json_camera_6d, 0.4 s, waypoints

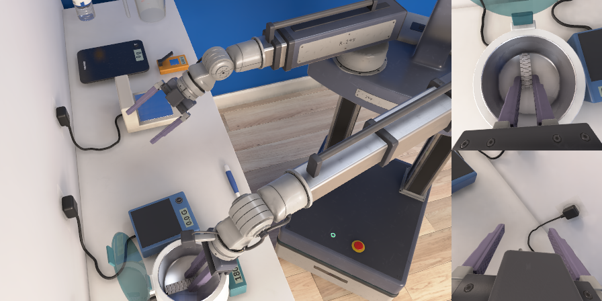R -203 -63 1007, -78 59 24, -62 -78 -11, 80. L -70 267 843, -47 65 59, -29 -75 59, 19. Camera 1681, -1 -62 -78
{"right": {"position": [-0.203, -0.063, 1.007], "rotation": [-0.117, 0.234, -0.965, -0.620, -0.776, -0.113], "gripper": 0.080}, "left": {"position": [-0.070, 0.267, 0.843], "rotation": [-0.830, -0.108, -0.547, -0.293, -0.750, 0.593], "gripper": 0.019}}

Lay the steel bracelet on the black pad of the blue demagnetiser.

{"right": {"position": [-0.203, -0.063, 1.007], "rotation": [-0.116, 0.233, -0.965, -0.620, -0.777, -0.113], "gripper": 0.080}, "left": {"position": [-0.075, 0.225, 0.787], "rotation": [-0.555, -0.373, -0.744, -0.291, -0.750, 0.594], "gripper": 0.000}}
